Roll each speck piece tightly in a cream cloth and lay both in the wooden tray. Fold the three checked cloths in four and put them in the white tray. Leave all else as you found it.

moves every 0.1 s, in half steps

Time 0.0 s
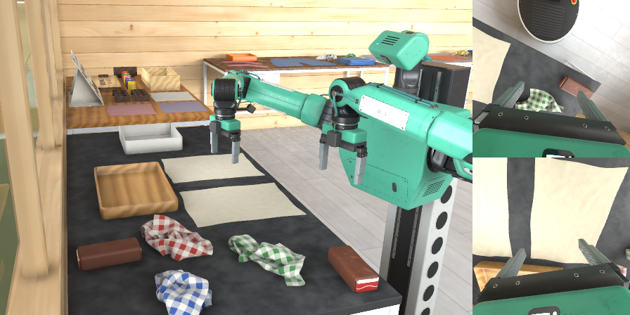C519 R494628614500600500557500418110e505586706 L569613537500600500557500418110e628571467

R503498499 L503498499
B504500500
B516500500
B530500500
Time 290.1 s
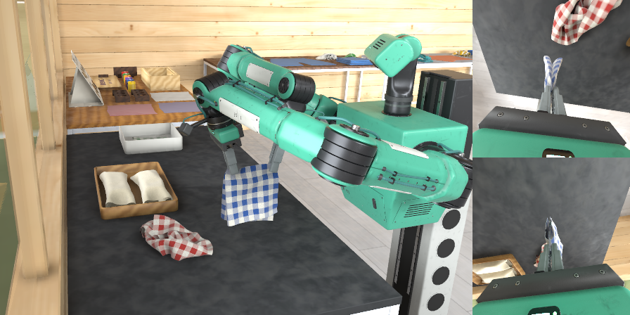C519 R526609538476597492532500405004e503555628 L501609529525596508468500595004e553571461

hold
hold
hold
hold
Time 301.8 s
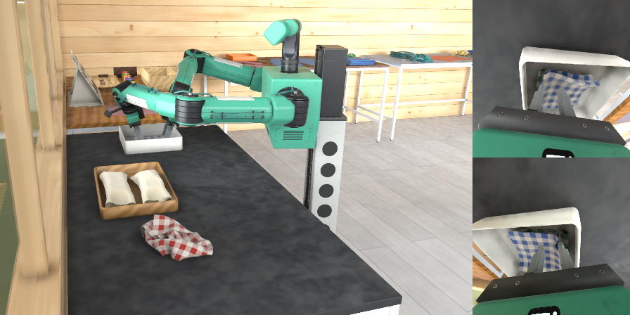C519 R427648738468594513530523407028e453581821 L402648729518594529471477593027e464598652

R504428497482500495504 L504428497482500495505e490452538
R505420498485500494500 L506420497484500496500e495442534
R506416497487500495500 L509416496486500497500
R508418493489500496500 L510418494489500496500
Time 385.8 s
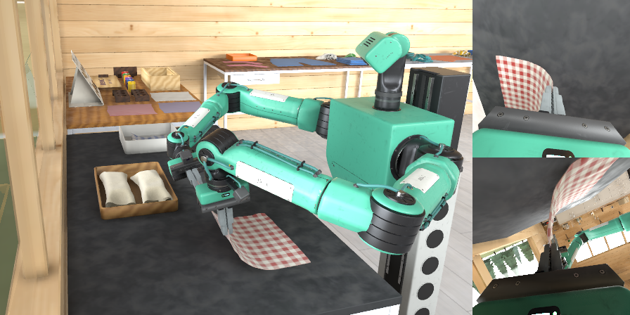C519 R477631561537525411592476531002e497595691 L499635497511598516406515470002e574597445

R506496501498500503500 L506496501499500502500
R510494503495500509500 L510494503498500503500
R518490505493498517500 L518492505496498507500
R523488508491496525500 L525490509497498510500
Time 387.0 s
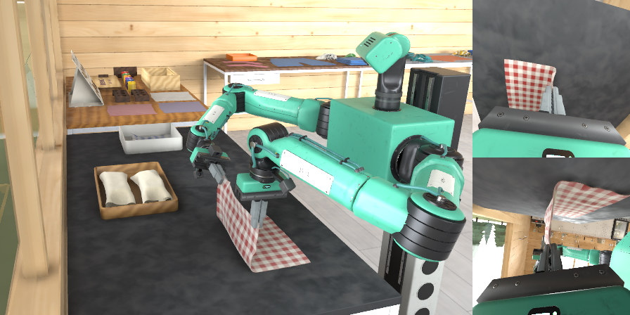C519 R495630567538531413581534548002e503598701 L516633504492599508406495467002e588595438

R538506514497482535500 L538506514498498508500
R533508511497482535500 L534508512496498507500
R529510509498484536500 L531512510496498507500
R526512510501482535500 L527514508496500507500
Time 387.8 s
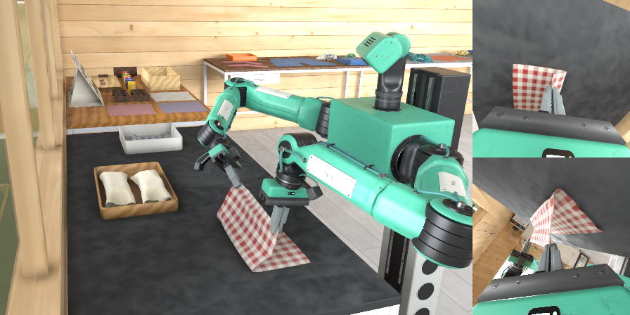C519 R505635571540550423545563564002e504593702 L527639508482598504407485465002e596597435

R525522509509482533500e496466486 L527524508497500505500
R526524510508482534500 L527526508499498506500
R525524509510484535500 L524524506499498506500
R523524508510488535500 L523524508497498505500
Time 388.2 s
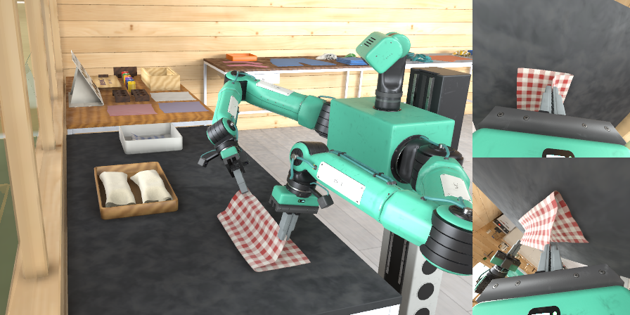C519 R510641572533566433518566573002e504586700 L533645510478597503409480465002e599599433

R521524507512490536500 L521526507497500505500
R520526509512490536500 L521528507497500505500
R522528510513490535500 L523528508498498503500
R522530510514490533500 L525530509498498503500
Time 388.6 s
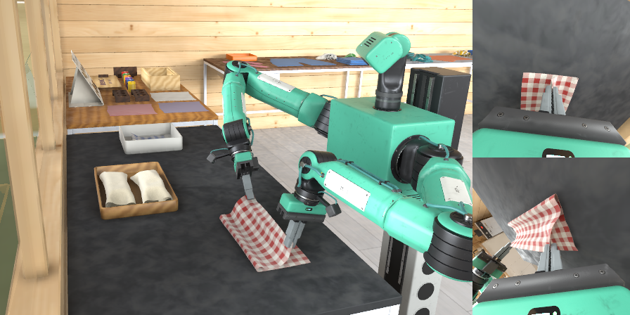C519 R514647574520578440496561579002e504576696 L537651512475597501409477465002e600602433

R525530509511492529500 L525530509
R526528510511494522500e495468472 L526528507
R528528511509496517500e491494479 L525524509
R528528511508498514500e485514485 L523522508
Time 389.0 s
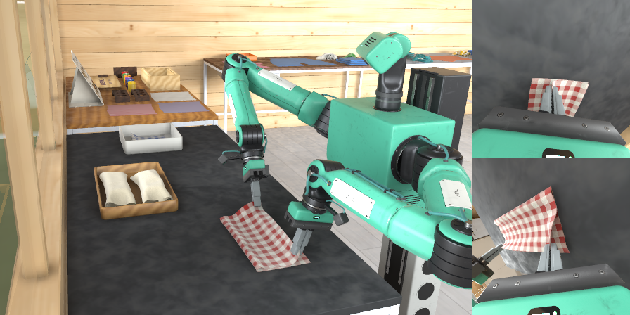C519 R520653576509584447484554583002e503570690 L542657513474597500410476465002e602605432

R526526510508498511500e483526489 L521520507
R523522508505498507500 L518516505
R518516508 L513510505
R512510507501500503500 L508506502
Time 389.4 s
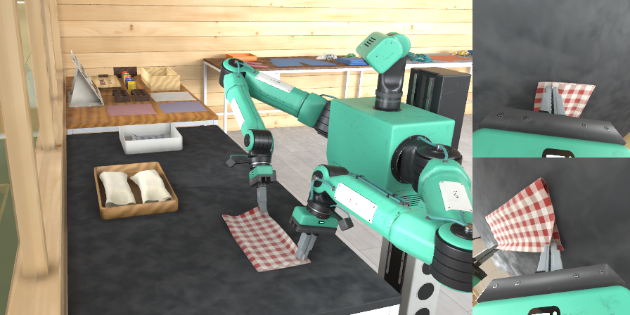C519 R524658577506586449481551584002e501574688 L545660514474597501410476465002e603607432

hold
R503500502502500501500
hold
hold
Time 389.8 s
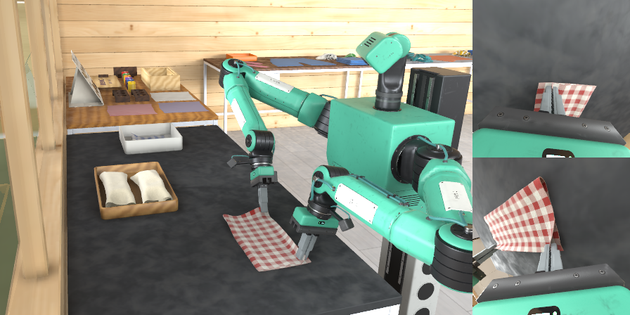C519 R524658577506586449481551584002e500574688 L545660514474597501410476465002e603607432

hold
R499498502
R497498501
R494498499
R494500499
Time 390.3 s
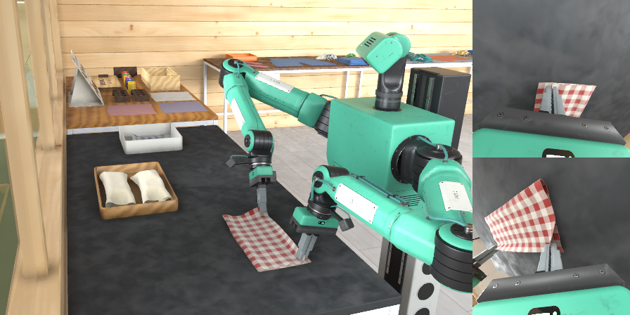C519 R523658577506586449481551584002e500574688 L545660514474597500410476465002e603607432

R494500499
hold
R497498501
hold
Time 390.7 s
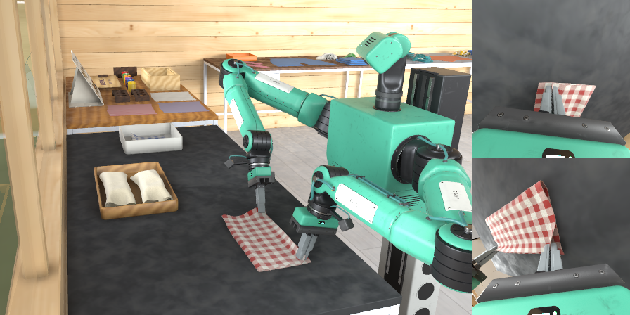C519 R522658576506586449481551584002e500574687 L545660514474597500410476465002e603607432

hold
hold
R503498502500500500510 L503500502499500502510
R503498502500500500520 L504500500499500502522
R502498501 L503498502
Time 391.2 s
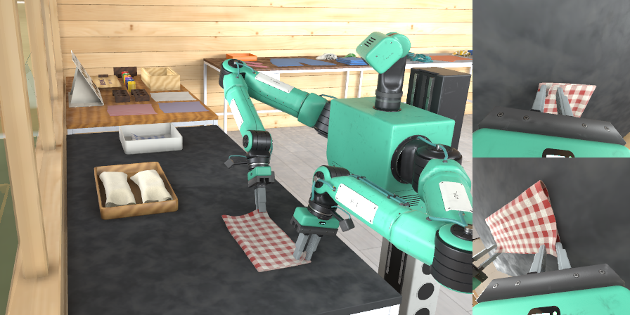C519 R522658577506586449481551584022e500574688 L545660514473596500410475465024e603607432

L503498502
R502498501
hold
R502498501
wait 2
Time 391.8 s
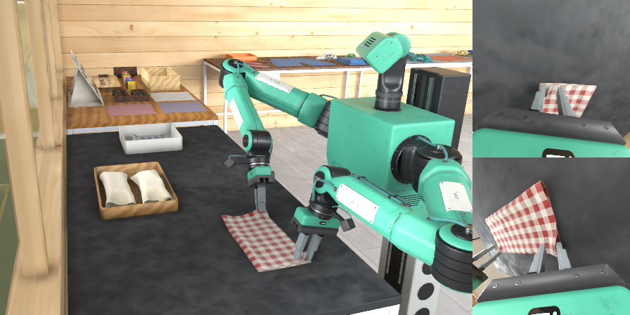C519 R522658577506586449481551584022e500574688 L546660514473596500410475465024e603607432

R501490507 L500488500
R501480514 L500474500
R501464523 L502456501
R499454527e529480539 L501446503e495468502
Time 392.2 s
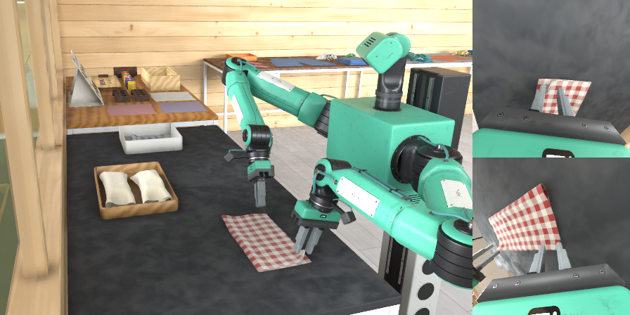C519 R522654579506586449481551584022e503573692 L545656514473596500410475465024e603605432

R496460516503500499500e521476521 L502456505500496500500
R493472496505498498504e504482493 L500472509503490499504
R488484477511496497500 L496486516505478498500
R483488465515496497505 L494492524507470499500
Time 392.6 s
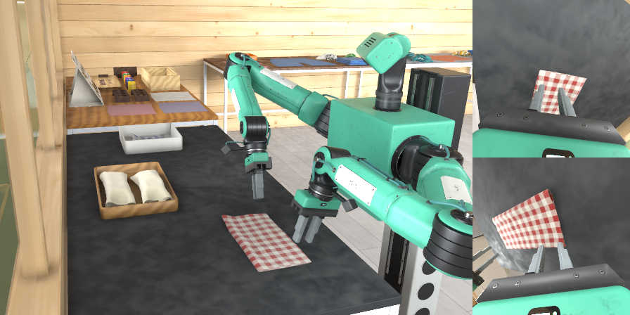C519 R520648578508588454481547586029e505569692 L545649517474596500414476455028e600601433

R480492462516494495500 L495494529507464499500
R481494460516494495503 L495494529508464498504
R483496461516494495500 L495494529510464499500
R483496461516496495500 L495496529509464500500
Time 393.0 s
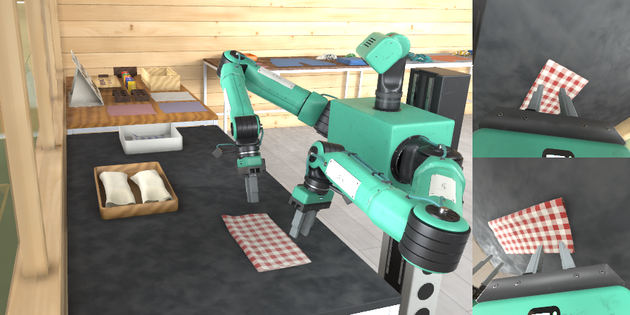C519 R515647570513593466478537591032e500565678 L543648523475597499429481433032e590601436

R483496461515496497500 L495498529507464499500
R485496462515494497504 L494496531507464499504
R487498461515494497500 L495498529509464500500
R489498462514496496500 L493498528509464500500e462496522
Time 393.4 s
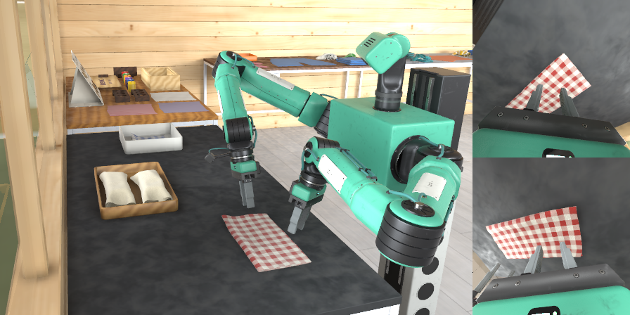C519 R512646561517596477476527593036e497564664 L542648529475597498449485415036e581600441

R491500463514496496500 L493498528507462499500e459492525
R492502466514496496500 L492498530506462501500
R493504467514494499500 L492502530506464501500
R494504465513494498503 L492502527508464502503
